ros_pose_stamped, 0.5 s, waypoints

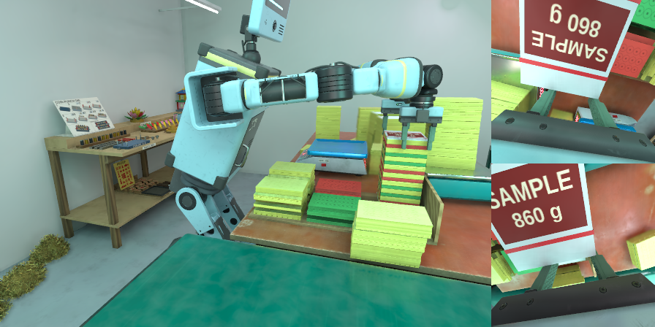R 650 -128 245, 0 -4 -100, 99 -10 1, 60. L 624 56 253, 0 3 -100, -99 11 1, 60. Base. Camera 355 -1175 464, -23 93 -27, 97 23 -2
right_pose: {position: {x: 0.6503, y: -0.1284, z: 0.2450}, orientation: {x: 0.742, y: 0.670, z: -0.013, w: 0.017}}
right_gripper: {position: 0.0601}
left_pose: {position: {x: 0.6240, y: 0.0559, z: 0.2532}, orientation: {x: -0.669, y: 0.744, z: 0.013, w: 0.010}}
left_gripper: {position: 0.0602}
base: {forward: 0.0000, left: 0.0000, turn_left: 0.000}

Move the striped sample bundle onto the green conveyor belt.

right_pose: {position: {x: 0.6039, y: -0.1670, z: 0.3126}, orientation: {x: 0.763, y: 0.646, z: -0.007, w: 0.010}}
right_gripper: {position: 0.0604}
left_pose: {position: {x: 0.5855, y: 0.0014, z: 0.3212}, orientation: {x: -0.645, y: 0.764, z: 0.004, w: 0.007}}
left_gripper: {position: 0.0600}
base: {forward: 0.0001, left: 0.0000, turn_left: 0.000}
